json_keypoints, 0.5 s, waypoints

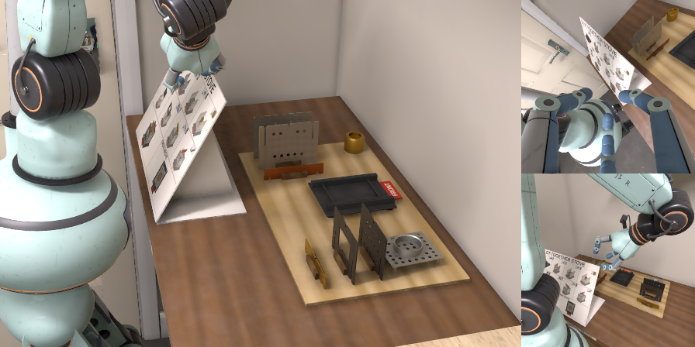R 205 -101 1191, 13 72 -68, 22 -69 -69, 42, tips 0 -35 147, 23 13 147, -23 13 147. Base. Camera -74 -1288 1697, 28 81 -51, 95 -32 1
{"arm": {"points": [189.0, -187.9, 1272.4, 198.1, -79.7, 1212.5, 211.6, -122.7, 1169.4], "thumb": [0.0, -34.7, 146.6], "index": [22.9, 13.2, 146.8], "middle": [-23.0, 13.2, 146.8]}, "base": [0.0, 0.0, 0.000]}

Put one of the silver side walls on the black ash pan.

{"arm": {"points": [257.0, -156.7, 1259.6, 234.9, -85.1, 1163.6, 235.9, -122.5, 1144.6], "thumb": [0.0, -21.1, 144.2], "index": [12.6, 7.4, 143.2], "middle": [-11.6, 7.3, 143.2]}}
